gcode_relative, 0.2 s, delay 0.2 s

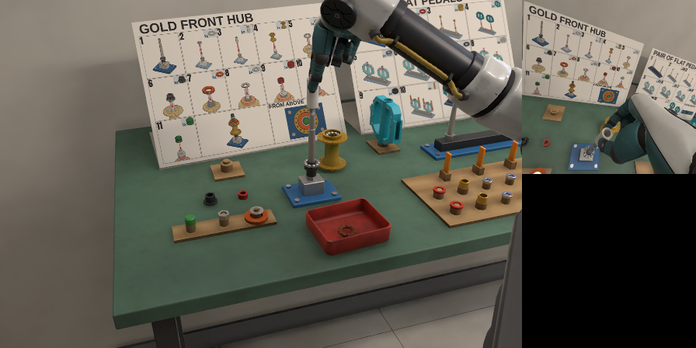R 457 -432 209, 24 11 -97, 41 -91 0, 5, tips 15 32 124, 16 59 125, 7 45 63, -10 42 56, -22 42 51. Base. Camera 164 245 458, 44 -75 -50, -87 -49 -4

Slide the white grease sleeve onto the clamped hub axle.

G91 G1 X0.2 Y-0.4 Z-24.4 A0.0 B0.0 C0.0 S0.0
